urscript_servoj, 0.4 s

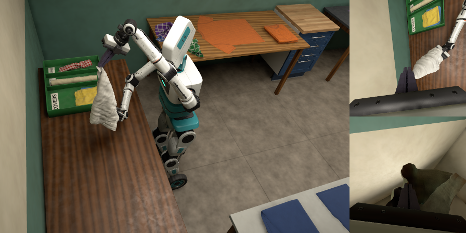R joints 50 4 -81 71 73 60 -33, 563 130 358, 54 43 73, -62 79 0, 2. L joints 147 -2 -108 19 120 -104 115, 547 107 688, 56 -8 -83, -83 -5 -55, 2. Torso joints 396. Base. Camera 687 1254 1606, -31 -59 -74, -93 34 12
servoj([0.8793, 0.0755, -1.4134, 1.2435, 1.2711, 1.0452, -0.5739]) # right
rq_move(252) # right
servoj([2.5623, -0.0299, -1.8906, 0.3369, 2.0922, -1.8107, 2.0006]) # left
rq_move(252) # left
set_torso([0.396])
set_base([0.000, 0.000, 0.0000])

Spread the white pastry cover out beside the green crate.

servoj([0.9699, 0.1078, -1.4274, 1.1856, 1.3200, 0.9783, -0.4600]) # right
rq_move(255) # right
servoj([2.5610, -0.0330, -1.8781, 0.3259, 2.0774, -1.8257, 1.8622]) # left
rq_move(253) # left
set_torso([0.394])
set_base([0.000, 0.000, -0.0004])
